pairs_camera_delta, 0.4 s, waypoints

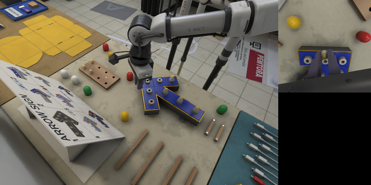R -2 -33 583, -4 60 80, -36 -75 55, 14. Base. Camera 548, 4 -60 -80

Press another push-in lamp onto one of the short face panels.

position x=+51 y=+45 z=-17 rotation rx=-0.2 ry=+0.1 rz=-0.5 grip=-8 | base forward=-1 left=+0 turn_left=+0.0
